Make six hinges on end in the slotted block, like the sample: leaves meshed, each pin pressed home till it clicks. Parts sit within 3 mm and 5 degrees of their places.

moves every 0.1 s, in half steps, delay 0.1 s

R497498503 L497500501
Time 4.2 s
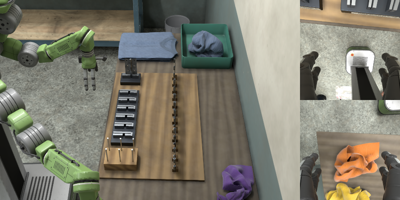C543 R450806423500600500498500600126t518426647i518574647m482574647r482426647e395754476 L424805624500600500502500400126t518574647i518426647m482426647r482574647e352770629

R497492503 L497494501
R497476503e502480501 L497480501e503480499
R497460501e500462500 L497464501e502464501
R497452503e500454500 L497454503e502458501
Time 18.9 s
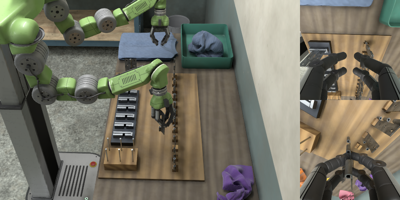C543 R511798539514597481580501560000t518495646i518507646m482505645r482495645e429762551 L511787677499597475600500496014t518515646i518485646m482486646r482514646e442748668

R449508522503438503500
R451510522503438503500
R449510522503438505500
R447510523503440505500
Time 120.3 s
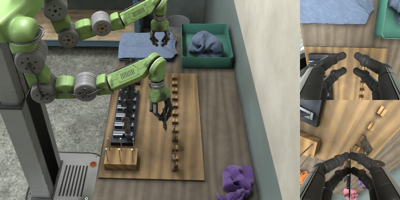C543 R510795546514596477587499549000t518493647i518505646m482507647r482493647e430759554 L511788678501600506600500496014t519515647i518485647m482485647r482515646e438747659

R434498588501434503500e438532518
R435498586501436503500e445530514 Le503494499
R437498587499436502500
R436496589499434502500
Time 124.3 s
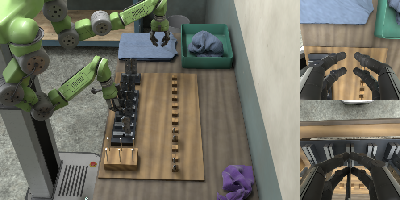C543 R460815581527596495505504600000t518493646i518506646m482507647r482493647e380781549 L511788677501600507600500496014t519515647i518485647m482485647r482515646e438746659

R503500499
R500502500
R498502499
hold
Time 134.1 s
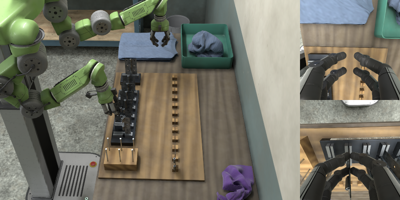C543 R456808567526597499504500600000t518495646i518508646m482507647r482492646e371776547 L511788677501600507600500496014t519515647i518485647m482485647r482515646e438746659

hold
hold
Ri500497499
hold
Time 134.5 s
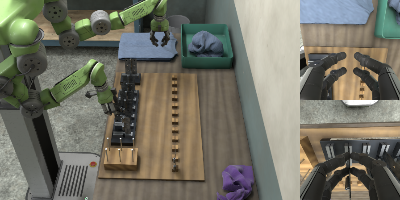C543 R456808567526597499504500600000t518495646i518508646m482507647r482492646e371776547 L511788677501600507600500496014t519515647i518485647m482485647r482515646e438746659

hold
R497502497
R497504495499500497500
R497506495e500516500 Le502498501
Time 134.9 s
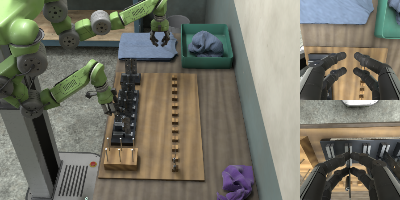C543 R456809566526596499504500600000t518495646i518508646m482507647r482492646e370777547 L511788677501600507600500496014t519515647i518485647m482485647r482515646e438746659

R497506495
R499506497
R500506500
R498514499
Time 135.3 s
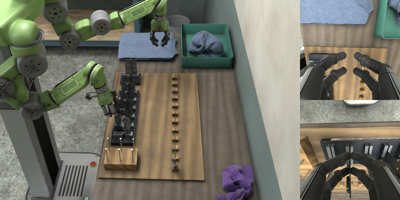C543 R456810566527596499504500600000t518495646i518508646m482507647r482492646e370779547 L511788677501600507600500496014t519515647i518485647m482485647r482515646e438745659

R499518497
R501518498
R503516499
R506510500
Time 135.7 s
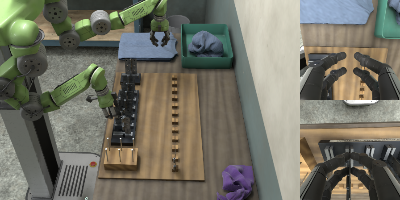C543 R456814566527596499504500600000t518495646i518508646m482507647r482492646e370780547 L511788677501600507600500496014t519515647i518485647m482485647r482515646e438745659

R511504499
R511502499
R509500499
R507500498
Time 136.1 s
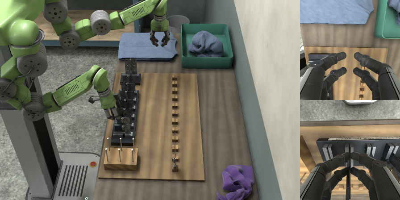C543 R459815566527596499504500600000t518495646i518508646m482507647r482492646e372781548 L511788677501600507600500496014t519515647i518485647m482485647r482515646e438745659

R506500500
hold
R500500500
R498502499
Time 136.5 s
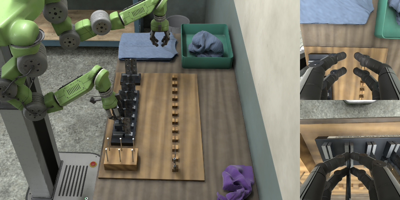C543 R460816566527596499504500600000t518495646i518508646m482507647r482492646e373781548 L511788677501600507600500496014t519515647i518485647m482485647r482515646e438745659

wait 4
R499502497
R500502500
hold
hold
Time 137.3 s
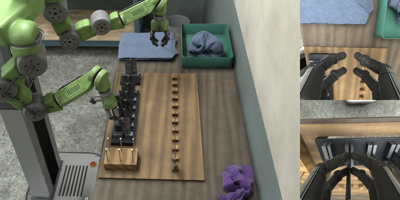C543 R460816566527596499504500600000t518495646i518508646m482507646r482492646e373782548 L511788677501600507600500496014t519515647i518485647m482485647r482515646e438745659

hold
Rt500501499m500496498r500503499
Rt500497500i500502500m500501500r500499500
Rt500491500i500506500m500507500r500495500
Rt500491500i500508500m500508500r500493500
Rm500507500
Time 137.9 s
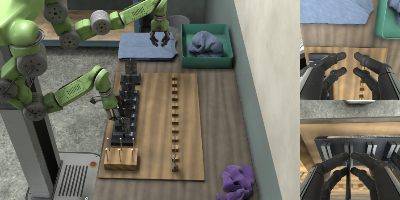C543 R460816566527596499504500600009t518487646i518512646m482511646r482488646e373782548 L511788677501600507600500496014t519515647i518485647m482485647r482515646e438745659

Ri500503500
R496484499
R496460499
R498438499
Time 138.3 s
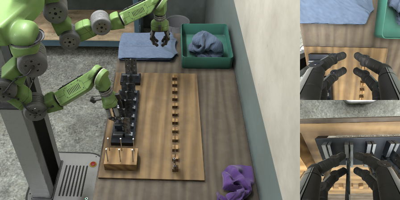C543 R460812566527596499504500600015t518485646i518515646m482515646r482485646e374780548 L511788677501600507600500496014t519515647i518485647m482485647r482515646e438745659

R500424500
R504418495500502500500e529468509
R513420485500510500500e539470510
R533442470500524500500e556482514
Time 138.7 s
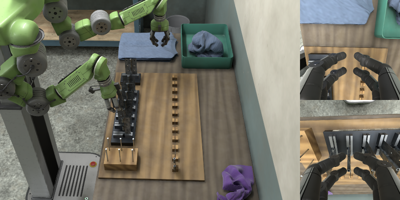C543 R461798565527596498506500600015t518485646i518515646m482515646r482485646e377775549 L511788677501600507600500496014t519515647i518485647m482485647r482515646e438745659

R556476451502540501500e569496514
R573498437500552500500e572496510
R579502431500556500500
R579504431500556500500
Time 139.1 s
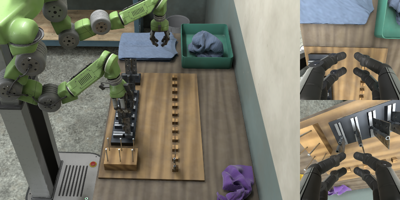C543 R476793552524597490541500591015t518485646i518515646m482515646r482485646e395771552 L511788677501600507600499496014t519515647i518485647m482485647r482515646e437745659

R576504432499556497500
R576504434499556497500
R576504432499556497500
R578504433499556497500
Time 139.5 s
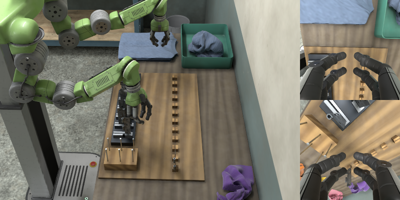C543 R491794539518597482571500570015t518485646i518515646m482515646r482485646e408768551 L511788677501600507600499496014t519515647i518485647m482485647r482515646e437745659

R578504433499556497500
R579504431499556497500
R578504433499554497500
R576504434499552497500
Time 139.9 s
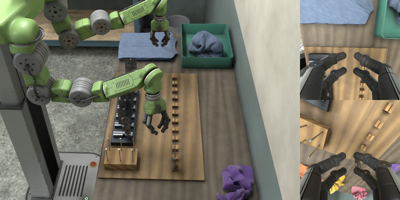C543 R508795524508597476594501535015t518485646i518515646m482515646r482485646e427760547 L511788677501600507600499496014t519515647i518485647m482485647r482515646e437745659

R573504435499552497500
R564502445499544496500
R544502461499532496500
R524502478499520497500
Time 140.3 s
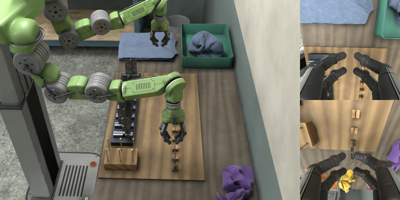C543 R523796511499597475600501498015t518485646i518515646m482515646r482485646e448747540 L512788677501600507600500496014t519515647i518485647m482485647r482515646e437745659

R509500492
hold
hold
hold
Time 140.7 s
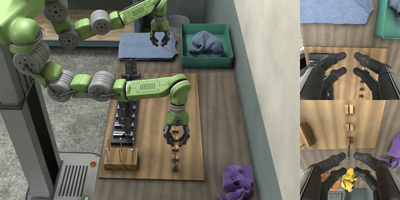C543 R525796510498597474600500495015t518485646i518515646m482515646r482485646e450746539 L511788677501600507600500496014t519515647i518485647m482485647r482515646e437745659

R498500499
R498502499
R498520499
R497540501500498500500
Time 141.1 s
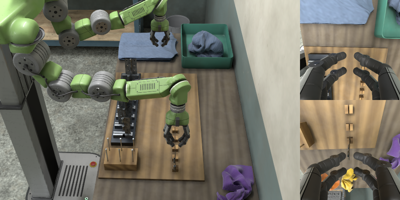C543 R525797509499597474600500495015t518485646i518515646m482515646r482485646e450746539 L511788677501600507600500496014t519515647i518485647m482485647r482515646e437745659

R497560501e498536499
R498572499
R498574499
R498566499
